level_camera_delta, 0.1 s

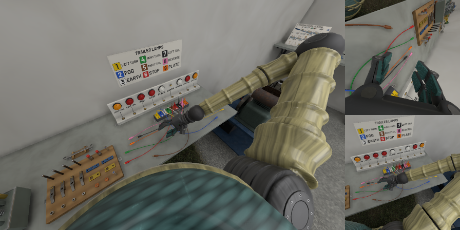R -48 609 402, -77 63 -6, -63 -74 24, 62. Base. Head -26 49. Camera 746, 0 76 66, 100 0 0

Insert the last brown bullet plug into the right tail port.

R486506481477514505500 B500500500 E501500
